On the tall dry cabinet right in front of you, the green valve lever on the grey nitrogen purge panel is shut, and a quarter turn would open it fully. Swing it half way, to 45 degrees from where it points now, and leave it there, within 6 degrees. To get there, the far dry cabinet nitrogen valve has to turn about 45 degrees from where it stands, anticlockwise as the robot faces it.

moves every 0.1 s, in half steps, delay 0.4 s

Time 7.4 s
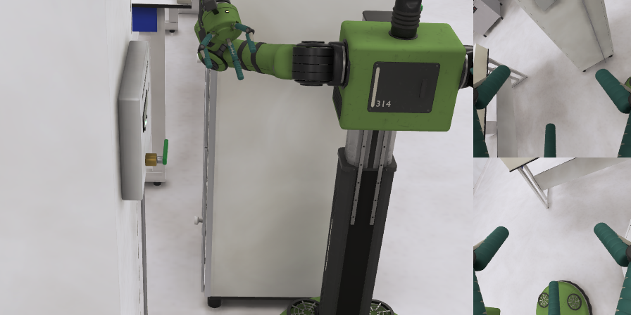C531 R507682642525549416406493468102e498712729 L626665598414551492501517599102e708694624

hold
R497500492502504504500e491494489
R495498478505508511500e482480484
R491496461510516521500e473456479
R488496449515522528500e469434475
R487496441518524532500
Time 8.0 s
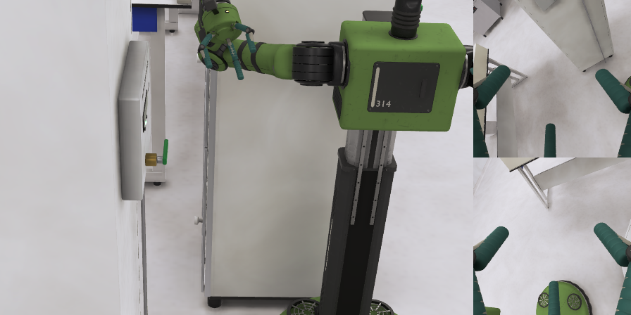C531 R506682641524549416405493468102e497712728 L626665598414551492501517599102e708694624

R485496441518526534500
R485498441516526534500
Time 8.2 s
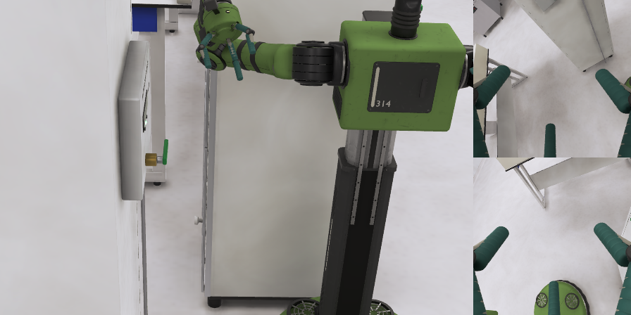C531 R506682639519552417405489471102e495710727 L626665599414551492501517599102e708694624

R483500444516526534500
R484502446516526534500
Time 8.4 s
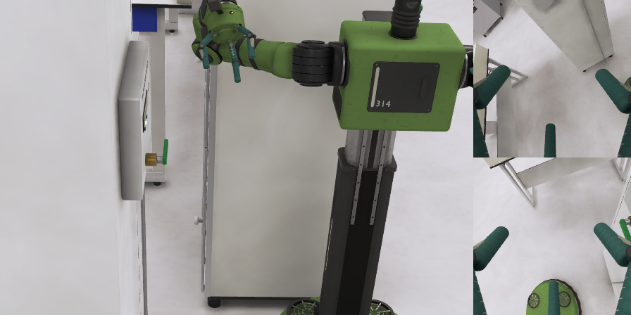C531 R504682634508558419404481477102e492703724 L626665598414551492501517599102e708694624

R482504448516526534500
R482508452516526534500
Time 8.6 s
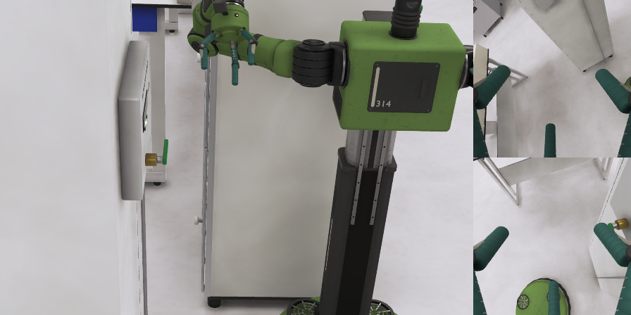C531 R503681629496562422405473483102e490696721 L626665598414551492500517599102e708694624

R483510454516526534500
R483514458516528534500
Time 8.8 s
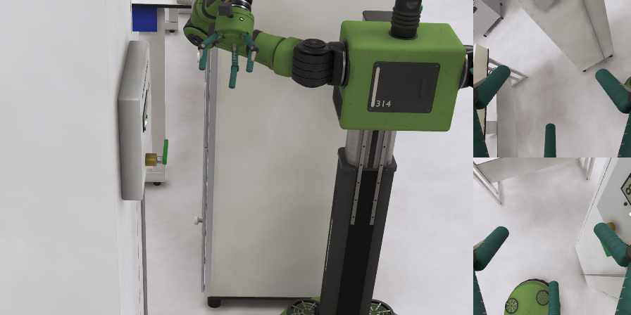C531 R502682625484565426407464489102e487689716 L626665598414551492500517599102e708694624

R481518460516528534500
R480522464518528534500e513418438
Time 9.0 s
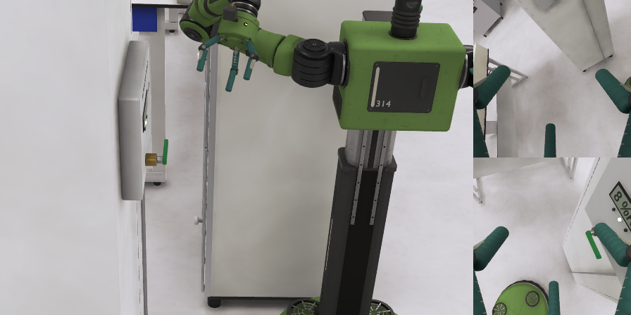C531 R500682620472567431411456494102e485683710 L626665598414551492500517599102e708694624

R480526468518526534500e526410447
R481530472518526534500
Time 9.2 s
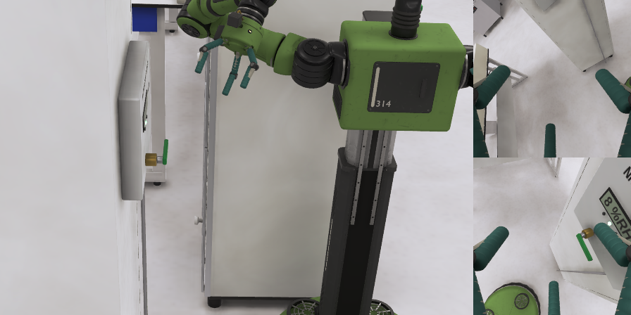C531 R498683616457566439417445499102e484677703 L626665598414551492500517599102e708694624

R483534476518524534500
R482542480518524534500
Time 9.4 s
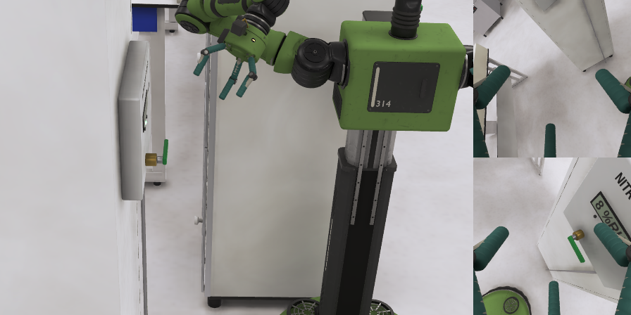C531 R497685614449565444421439502102e485671697 L626665598414551492500517599102e708694624

R480548486518524534500
R477556493518526534500
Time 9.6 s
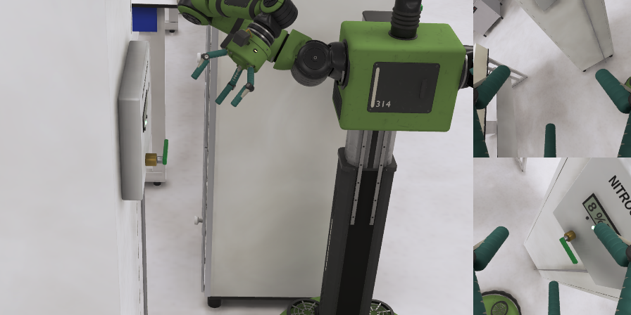C531 R495687611438562452428431505102e487663693 L626665598414551492500517599102e708694624

R476564501518526534500
R475576511518526534500
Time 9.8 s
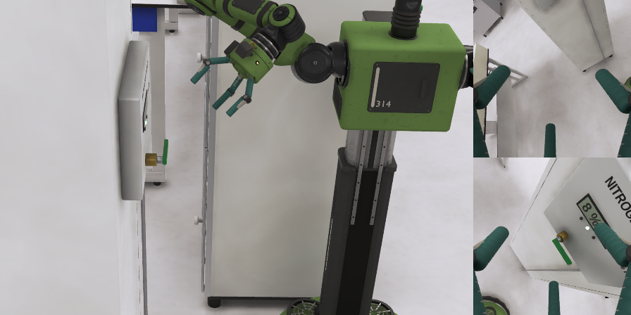C531 R494690610429558460435424506102e491655687 L626665598414551492500517599102e708694624

R475586523518526534500
R476596533518524532500
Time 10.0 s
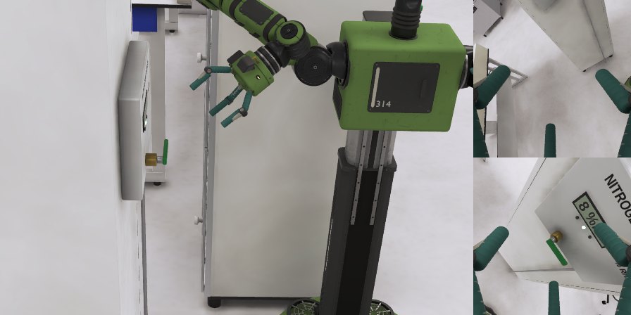C531 R492694609421552469444418506102e494650680 L626665598414551492500517599102e708694624

R474600539515522528500
R479592541513518523500
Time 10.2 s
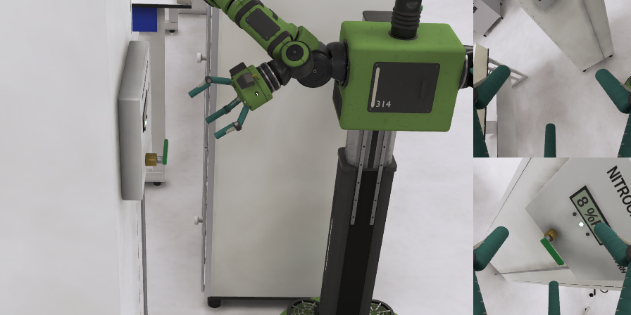C531 R490700609414545478453412506102e498647671 L626665598414551492500517599102e708694624

R482576538510514517500
R489552529507508511500
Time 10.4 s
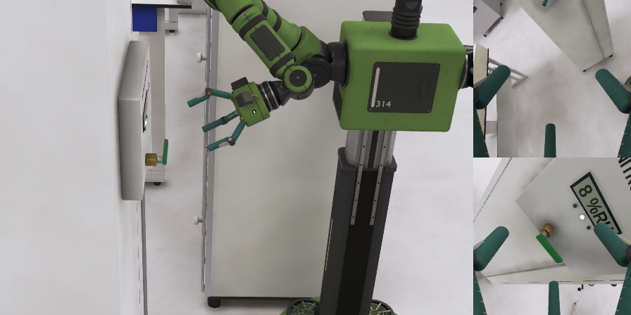C531 R488708612408537487462408505102e500647661 L626665598414551492500517599102e708694624

R494528517
hold
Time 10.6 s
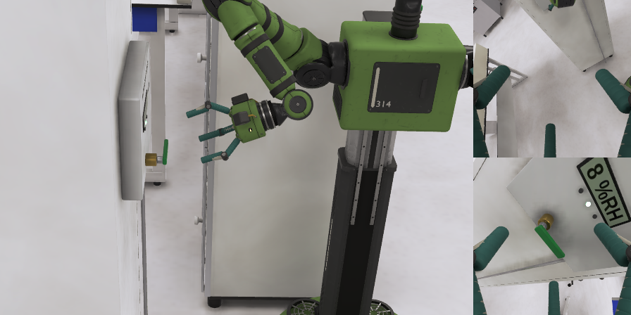C531 R486716615405530493469405503102e501650652 L626665598414551492500517599102e708694624

hold
hold
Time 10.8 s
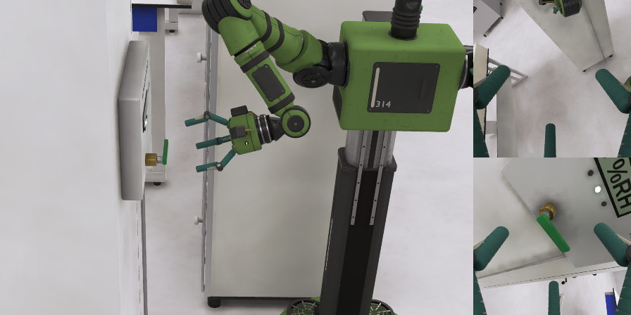C531 R484721618404527497473404501102e502654647 L626665598414551492500517599102e708694624

R496500502500500500485
R475506511
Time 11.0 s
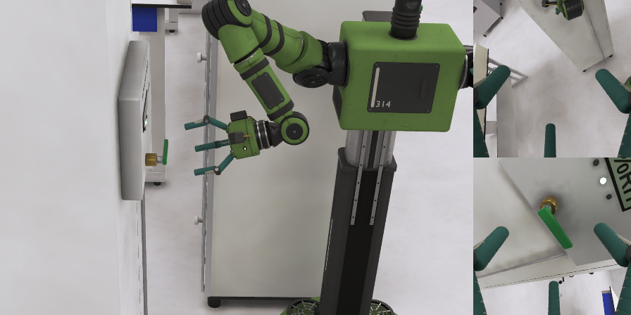C531 R484722618403526497474403501102e502655645 L626665598414551492500517599102e708694624

R454512519502500500474
R436516524
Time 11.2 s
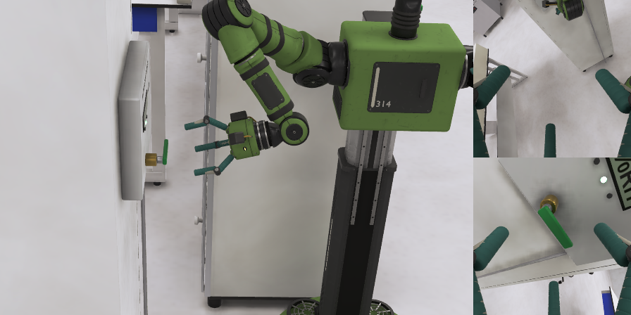C531 R484723619403526498474403501102e502655645 L626665598414551492500517599102e708694624

R434516522504500500484
R443514513502500500500
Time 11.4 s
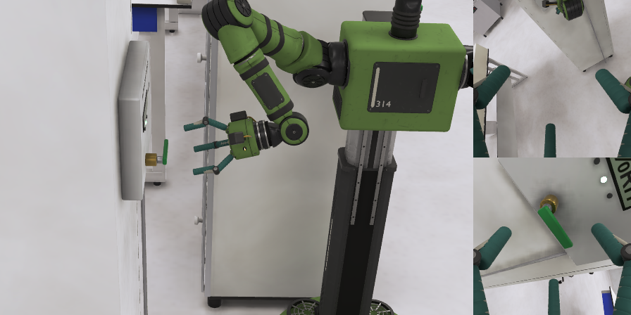C531 R482723619403526498474403501084e501655646 L626665598414551492501517599102e708694624

R456510505
R474506501
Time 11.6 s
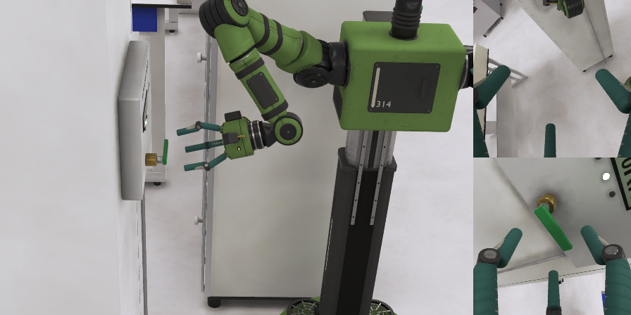C531 R477724621403526498474403500069e499655650 L626665598414551492501517599102e708694624

hold
hold
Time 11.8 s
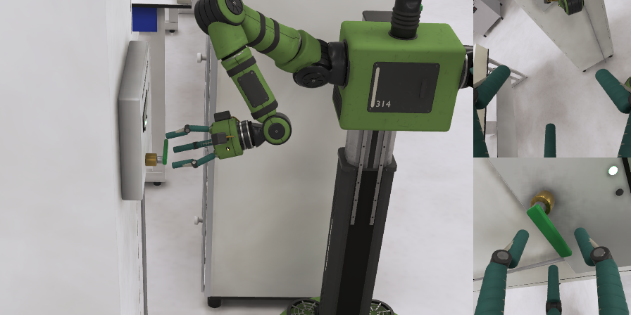C531 R472726623403526498474403499061e497655653 L626665599414551492501517599102e708694624

R498500500500500500460
R500500500500500500460
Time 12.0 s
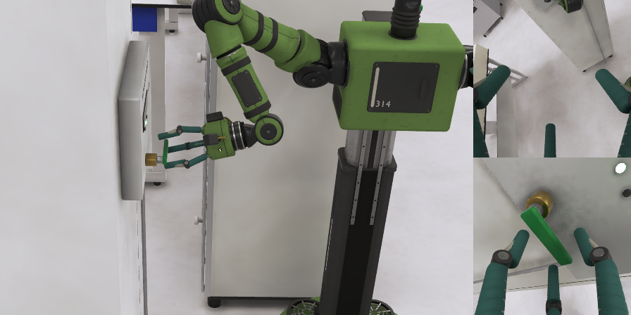C531 R470726623403526498474403499061e496655654 L626665598414551492501517599102e708694624

R500500500500500500460
R500500500500500500460
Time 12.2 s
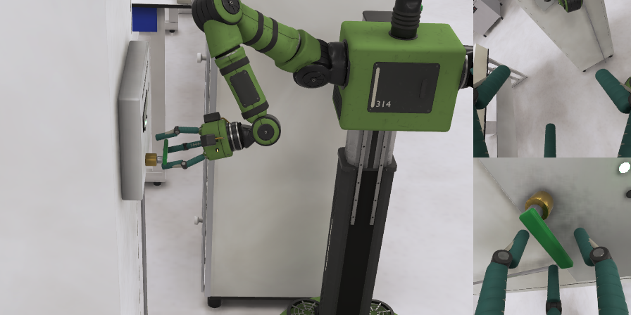C531 R469726623403526498474403499061e496655655 L626665598414551492501517599102e708694624

R500498500500500500490
R500498500500500500490
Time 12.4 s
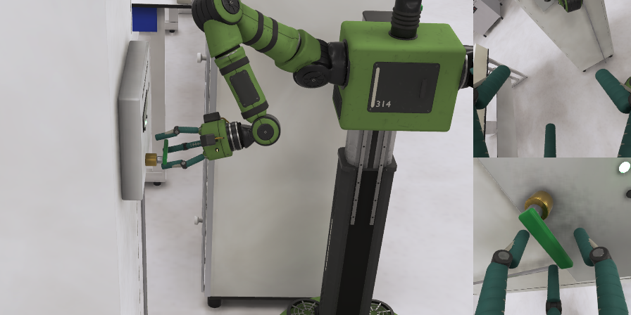C531 R469726623403526498474403499046e496655655 L626665598414551492501517599102e708694624

R500500500500500500490
hold
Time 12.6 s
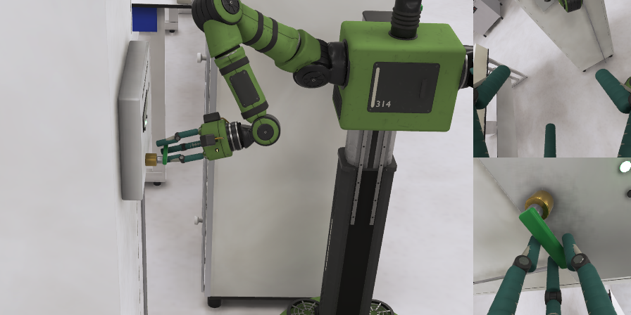C531 R469726623403526498474403499029e496655655 L626665598414551492501517599102e708694624

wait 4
R500496500510500501500
R500490500522500501500
R500484500536500500500
R500480498546500501500
R502480498548500500500
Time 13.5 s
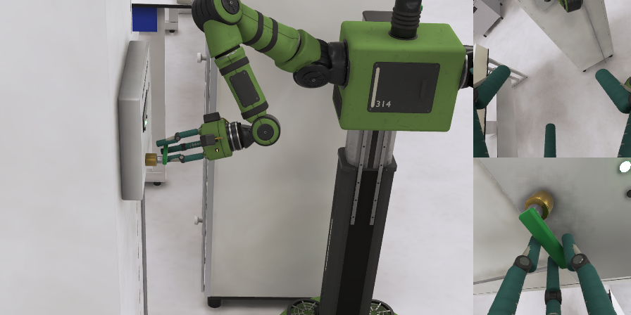C531 R469726623403526498474403499029e496655654 L626665598414551492501517599102e708694624

R502480496548500500500
R501480494550500500500
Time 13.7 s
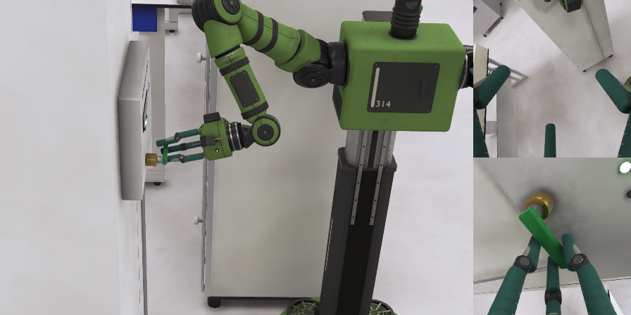C531 R469726623403526499474403495029e497654654 L626665598414551492501517599102e708694624

R501480494550500500500
R501480492550500500500
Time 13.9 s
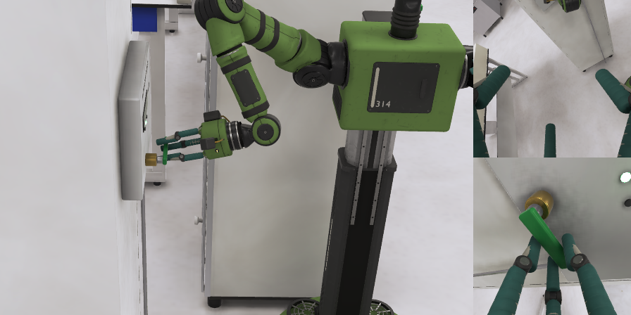C531 R469724623403525502475405483029e499653653 L626665598414551492500517599102e708694624

R501480490550500500500e518492482
R501480490550500500500e508500485
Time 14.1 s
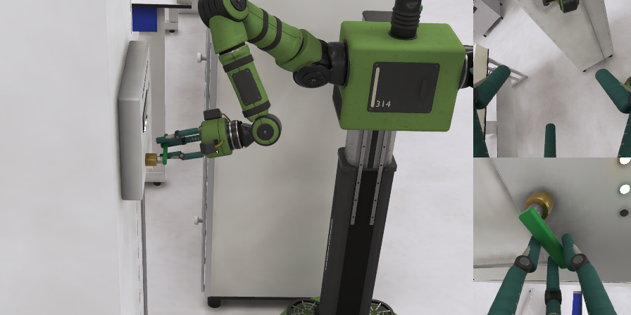C531 R469722623403524506475408469029e501651651 L626665599414551492500517599102e708694624

R501482488550500500500e508502483
R501484488544500501500e510500483
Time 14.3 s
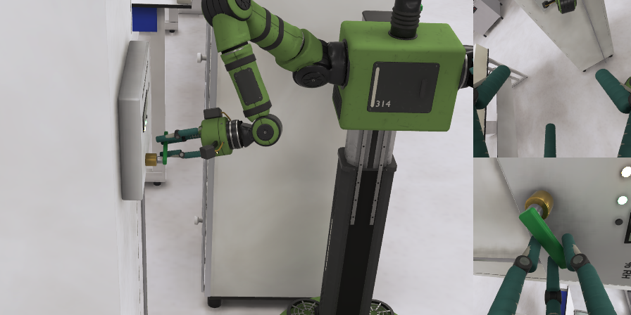C531 R469721622403523509475413457029e503650650 L626665599414551492500517599102e708694624

R501486490538500500500
R501492492526500501500
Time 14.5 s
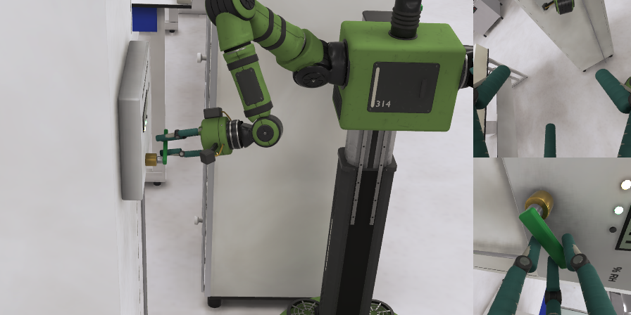C531 R469720622403522512475418449029e504650648 L626665599414551492501517599102e708694624

R501494494
hold
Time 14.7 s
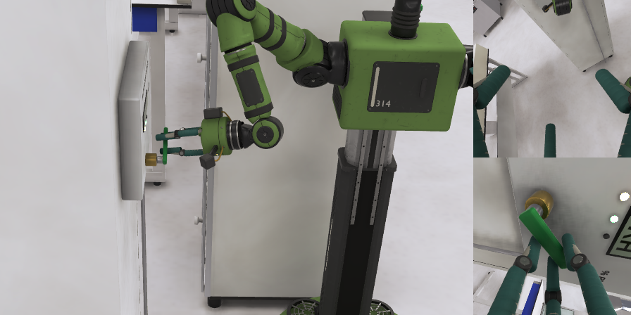C531 R469718621403519515476426437029e504650647 L626665599414551492501517599102e708694624

R502498496508500499500
hold
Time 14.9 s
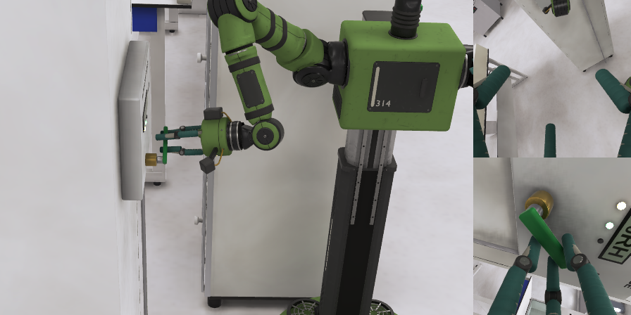C531 R469718620403518516476431432029e505650646 L626665599414551492501517599102e708694624

hold
hold
